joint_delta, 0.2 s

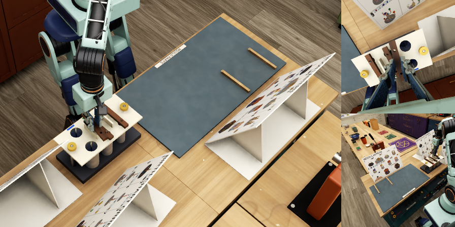R joints 16 36 -26 81 17 66 -45, 500 -307 181, 0 0 -100, 1 -100 0, 15. Torso joints 406. Base. Camera 1296 -801 1539, -41 42 -81, 62 78 9

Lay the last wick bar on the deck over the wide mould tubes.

R540520517475497502421494 B500500500
